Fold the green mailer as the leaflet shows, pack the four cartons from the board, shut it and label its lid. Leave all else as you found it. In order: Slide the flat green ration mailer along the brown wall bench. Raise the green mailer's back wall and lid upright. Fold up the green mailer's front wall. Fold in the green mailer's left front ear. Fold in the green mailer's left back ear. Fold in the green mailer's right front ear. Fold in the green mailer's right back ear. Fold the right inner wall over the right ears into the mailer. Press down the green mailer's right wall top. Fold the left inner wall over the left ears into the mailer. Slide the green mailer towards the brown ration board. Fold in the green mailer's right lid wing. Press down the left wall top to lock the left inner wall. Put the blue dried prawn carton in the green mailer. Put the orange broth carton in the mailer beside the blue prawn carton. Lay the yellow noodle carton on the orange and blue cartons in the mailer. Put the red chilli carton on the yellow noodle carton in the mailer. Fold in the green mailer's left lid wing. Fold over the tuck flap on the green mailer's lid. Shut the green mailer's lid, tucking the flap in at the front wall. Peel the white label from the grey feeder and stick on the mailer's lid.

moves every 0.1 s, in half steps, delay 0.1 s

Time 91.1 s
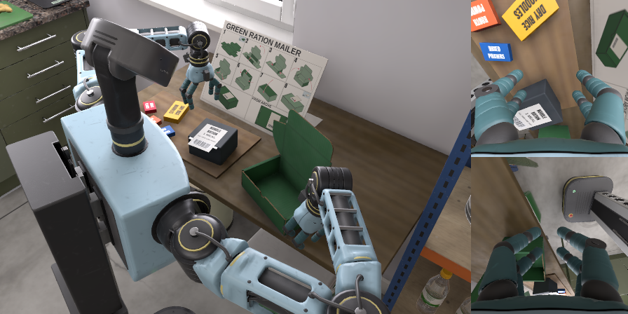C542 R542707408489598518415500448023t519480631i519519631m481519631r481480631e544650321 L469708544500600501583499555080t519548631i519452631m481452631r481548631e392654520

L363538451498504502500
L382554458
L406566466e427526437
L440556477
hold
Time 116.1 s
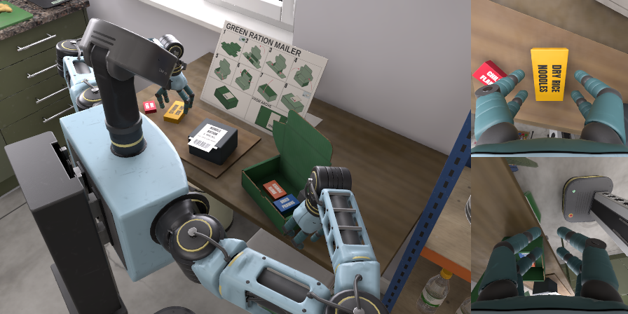C542 R542707408490598518415500448023t519480631i519519631m481519631r481480631e544650321 L451728563500600499594500465073t519544630i519455631m481456631r481545631e390657519

hold
hold
Lt500493500i500506500m500507500r500494500
Lt500487500i500512500m500513500r500487500
L498500498i500512500
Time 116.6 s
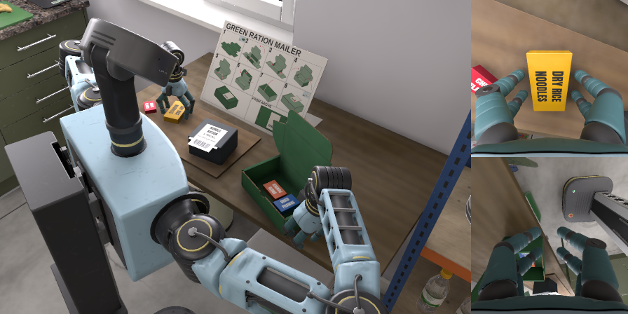C542 R542707408490598518415500448023t519480631i519519631m481519631r481480631e544650321 L451732563500600500594500465068t519541631i519457631m481458631r481542631e391657520

Lt500497500i500505500m500505500r500495500
Lt500495500i500509499m500509499r500492499
Lt500491499i500514498m500514498r500487498
Lt500490499i500515498m500515498r500485498
L500498498
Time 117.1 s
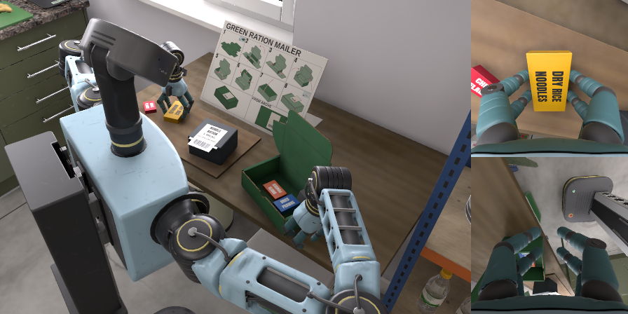C542 R542707408490598518415500448023t519480631i519519631m481519631r481480631e544650321 L451732563500600500594500465051t519533631i519466631m481467631r481534631e390657519

Li500513498
Lm500513498r500487498
Lt500492499i500512498m500512498r500488498
hold
L500494498
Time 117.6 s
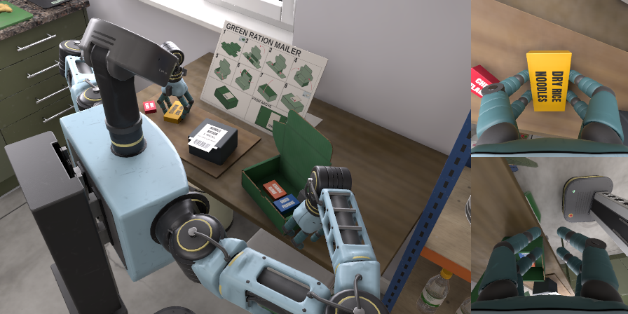C542 R542707408490598518415500448023t519480631i519519631m481519631r481480631e544650321 L451732563500600500594500465050t519533631i519466631m481467631r481533631e390657519

L500468498
L500446498
L498448498
L498466498t500493499i500511498m500511498r500489498
hold
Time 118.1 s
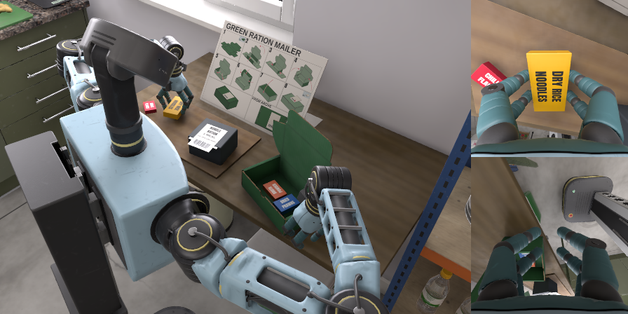C542 R542707408490598518415500448023t519480631i519519631m481519631r481480631e544650321 L451725563500600500594500465050t519533631i519466631m481467631r481533631e389656519

hold
hold
hold
L499452496
L501408496500498500500
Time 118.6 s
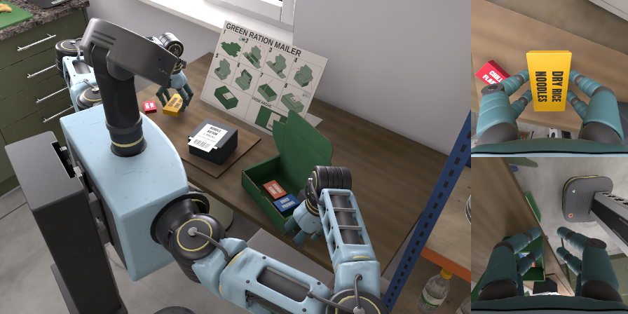C542 R542707408490598518415500448023t519480631i519519631m481519631r481480631e544650321 L451724563500600500594500465050t519533631i519466631m481467631r481533631e389656519

L508382489500496500500
L519388477500490500500
L541422449500480500500
L565458425500468500500
L584486406500460500500
